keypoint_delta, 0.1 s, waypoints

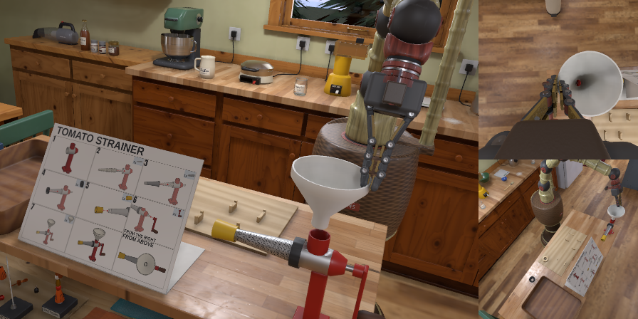R 255 297 667, -17 93 -34, -92 -3 38, 3. Base. Camera 641, 4 39 92, 100 -9 0

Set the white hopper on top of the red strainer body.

R501520497494500503503500499 B500500500
